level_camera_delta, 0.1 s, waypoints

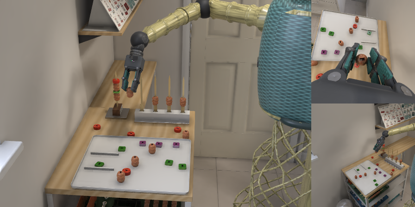R -124 774 1803, -20 79 -59, -95 0 31, 32. Base. Camera 1049, 0 43 90, 100 0 0

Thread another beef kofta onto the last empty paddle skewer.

R505489528500498500490
